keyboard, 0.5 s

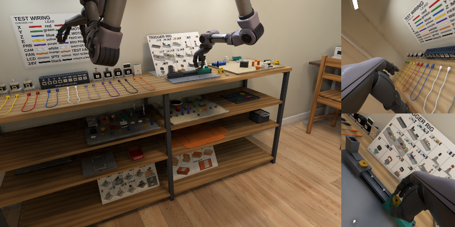R 179 322 1542, 1 100 1, -58 0 81, 32, tips 15 23 124, 23 70 125, 5 71 126, -11 40 65, -27 39 58. L -462 96 1127, -25 97 -4, 97 25 -7, 96, tips 15 12 123, 26 -105 124, 5 -106 125, -16 -106 122, -40 -102 103. Base. Camera 1236, -2 39 92, 100 5 0

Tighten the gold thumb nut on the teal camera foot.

R> d1 f3 q30 ring 0 0 1 little 0 -1 1
